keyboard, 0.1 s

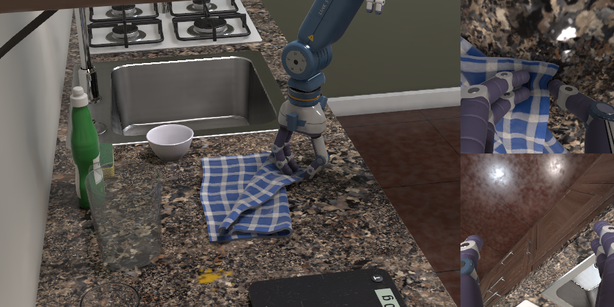R 361 526 1777, 0 100 0, -60 0 -80, 126, tips 0 -75 146, 12 74 147, -12 74 147. L 112 715 1298, -5 100 4, 80 6 -60, 21, tips 0 22 145, 12 -17 146, -12 -16 147. Camera 733, -1 46 89, 100 3 0

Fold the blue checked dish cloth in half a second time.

L> x6 thumb 0 -1 0 index 0 -4 0 middle 0 1 0
